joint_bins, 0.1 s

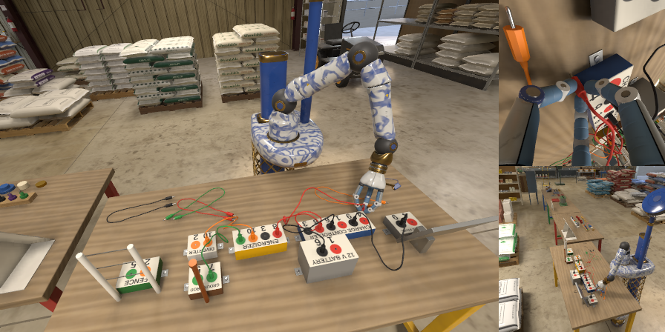R joints -54 49 -13 109 -49 31 134, 474 212 42, 40 -36 -84, 61 -59 54, 11, tips 0 -16 147, 10 6 146, -12 5 147. Torso joints 580. Base. Camera 1004 -272 714, -80 8 -60, 14 99 -6

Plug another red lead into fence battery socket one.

127 128 129 127 129 129 128 0 128 128 128 128 128 128 128 127 127 128 128 128 128
